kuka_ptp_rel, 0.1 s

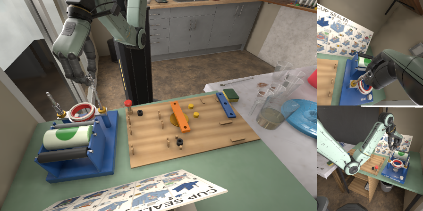R joints 58 19 121 -1 -102 0, 382 -449 1064, 0 0 -100, 52 -85 0, 10, tips 19 41 148, 31 74 150, 8 66 149, -14 51 67. Torso joints 720. Camera 851 -519 1328, -57 44 -69, 62 79 -1

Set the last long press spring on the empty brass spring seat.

PTP_REL {A1 0.02, A2 -0.22, A3 -0.24, A4 0.02, A5 0.45, A6 -0.01}
GRIP(0.0)
